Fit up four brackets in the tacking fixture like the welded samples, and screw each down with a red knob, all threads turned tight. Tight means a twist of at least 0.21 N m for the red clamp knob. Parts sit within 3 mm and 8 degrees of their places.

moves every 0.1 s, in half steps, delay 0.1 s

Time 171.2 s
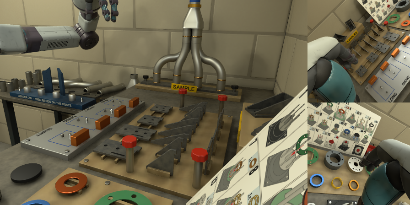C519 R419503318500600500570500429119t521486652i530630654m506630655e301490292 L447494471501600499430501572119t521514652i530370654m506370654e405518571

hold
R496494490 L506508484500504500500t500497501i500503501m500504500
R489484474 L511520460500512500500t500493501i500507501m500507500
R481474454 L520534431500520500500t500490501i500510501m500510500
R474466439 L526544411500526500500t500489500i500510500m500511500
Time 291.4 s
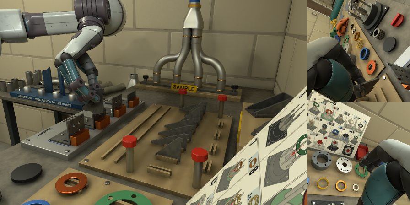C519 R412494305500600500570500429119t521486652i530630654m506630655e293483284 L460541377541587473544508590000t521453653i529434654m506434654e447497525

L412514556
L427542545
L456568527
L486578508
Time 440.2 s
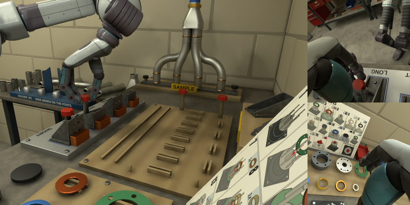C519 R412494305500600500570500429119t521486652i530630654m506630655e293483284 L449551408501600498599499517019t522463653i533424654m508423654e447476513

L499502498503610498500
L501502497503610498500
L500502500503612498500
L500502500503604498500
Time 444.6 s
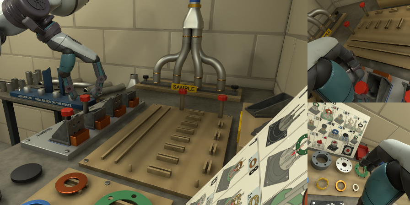C519 R412494304500600500570500429119t521486652i530630654m506630655e293483284 L448548407500600499411500454037t522471653i534413654m509414655e441451500

L500506500t500497500i500502500m500503500
L500514500t500495500i500504500m500505500
L500516500i500504500m500505500
L500510500t500496500i500504500m500505500
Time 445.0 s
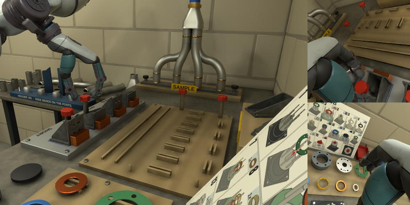C519 R412494305500600500570500429119t521486652i530630654m506630655e293483284 L448549407500600500411500454033t522469653i534415654m509416655e442452499

Lt500497500i500504500m500505500
Lt500497500i500504500m500505500
Lt500502500i500504500m500505500
Li500504500m500500499
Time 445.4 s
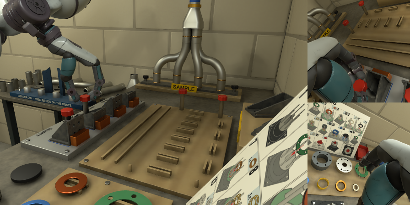C519 R412494305500600500570500429119t521486652i530630654m506630655e293483284 L448550407500600500411500454024t522465653i534420654m509422655e442452498

Lt500497500i500501500m500503499
Lt501487497i499504498m500507497
L500500500500520500500t501481495i499507497m500510496
L500500500500560500500
L500500500500592500500i499507498
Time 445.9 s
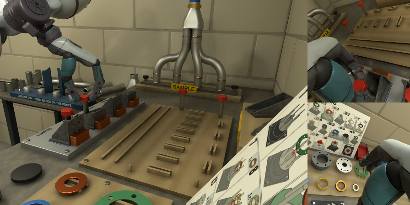C519 R412494305500600500570500429119t521486652i530630654m506630655e293483284 L448550407500600500409500458020t522464653i533423654m509424654e442452500

L501498502498604501500t501483495i499508498m499510496e486588642
L501498502498602501500t502480494i498509497m499511495
L500500500498594501500t501477493i498511497m499512495
L500500500497588499500
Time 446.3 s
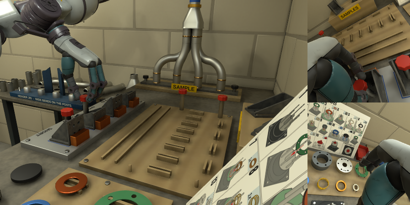C519 R412494305500600500570500429119t521486652i530630654m506630655e293483284 L448550407500600501403500524020t523464653i534423654m508424654e439467525

L500498500498584501500
L500500500497582502500m500512495
L500500500498580501500
L500500500498578501500
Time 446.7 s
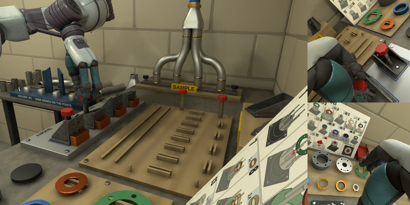C519 R412494305500600500570500429119t521486652i530630654m506630655e293483284 L448550407501600501434500575019t522463653i533423654m508424654e435488543

L500500500499576503500
L500500500499576503500e499512503
L500500500501574502500
L500500500500574500500
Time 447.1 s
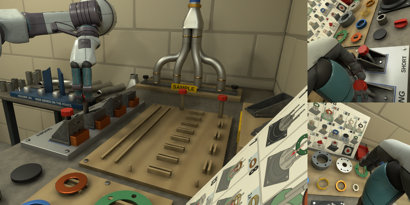C519 R412494305500600500570500429119t521486652i530630654m506630655e293483284 L449550407501600500482500598019t522463653i533423654m509424654e433496547

L500500500500574500500e519460465
L500500500501578502500
L500500500501582502500
L500500500503584501500
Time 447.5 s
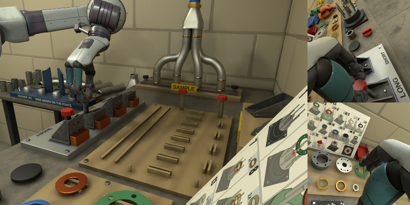C519 R412494305500600500570500429119t521486652i530630654m506630655e293483284 L449550408501600499534500594019t522463653i533423654m509424654e436489541

L500500500503592501500
L500500500502602499500
L500500500500608500500
L500500500503612501500
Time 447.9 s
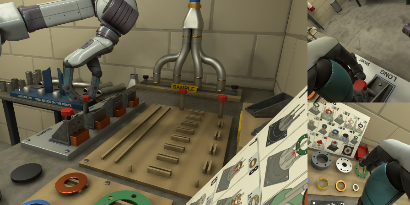C519 R412494305500600500570500429119t521486652i530630654m506630655e293483284 L449550407501600499584499555019t522463653i533423654m509424654e443478524

L500500500503612501500
L500500500503612498500
L500500500502612499500
L500500500503612498500
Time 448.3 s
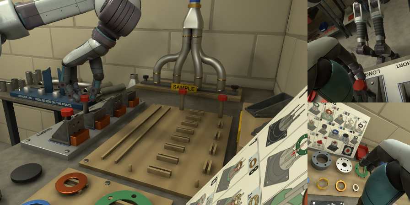C519 R412494305500600500570500429119t521486652i530630654m506630655e293483284 L448551407500600498598499480019t522463653i533423654m509424654e449471502

L500500500503612498500
L500500500502606496500
L500500500501568497500t499477493i499510497
L500498500501528497500
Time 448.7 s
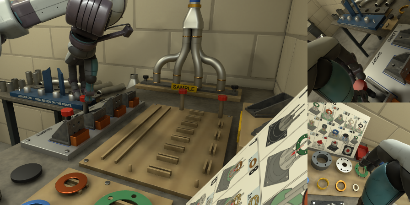C519 R412494305500600500570500429119t521486652i530630654m506630655e293483284 L448551407499600499556500417019t523463653i533423654m509424654e451467488

hold
hold
Lt499483495i498508498m500509496
L501494502499496498500t500494499i499503499m500503499
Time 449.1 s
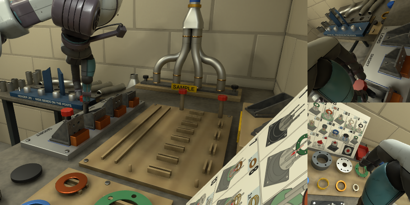C519 R413494305500600500570500429119t521486652i530630654m506630655e293483284 L448551407500600499545500411019t522463653i534423654m509424654e451466486

L501488502500484500500t500501500i500499500m499500500
L500484500500466500500m499500500
L500486500500436500500t501500500i500499500m500500499
L500494500499408498500t501500500i500499500m501500500
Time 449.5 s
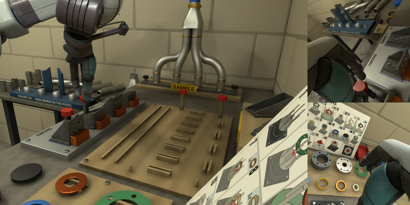C519 R412494305500600500570500429119t521486652i530630654m506630655e293483284 L448549407500600499555499416023t522465653i534422655m508422655e450466487

L501502502500394500500t500503500i500497500m501497500
L502502503498392501500t500506500i500493500m500491500
L502500503498392501500t499505500i500493500m500491500
L501500502498390501500m500494500
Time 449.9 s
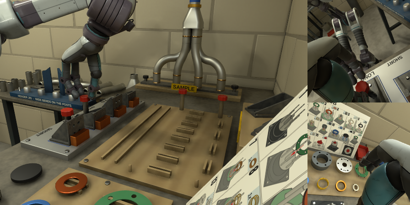C519 R412494305500600500570500429119t521486652i530630654m506630655e293483284 L448548407501600500595499470029t522468653i534418654m509419655e449468499

L500500500498390501500
L498500501497390499500
L499502503497394499500
L499502503497396499500
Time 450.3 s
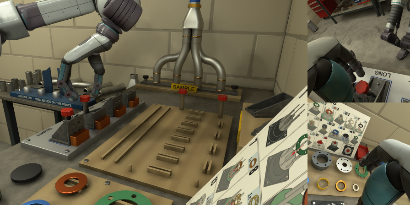C519 R412494305500600500570500429119t521486652i530630654m506630655e293483284 L449548407502600501589498545037t522470653i534414655m509413655e445475520

L500500500496404500500
L499500498496412500500
L497500499497420499500
L497500499499422498500e476558552
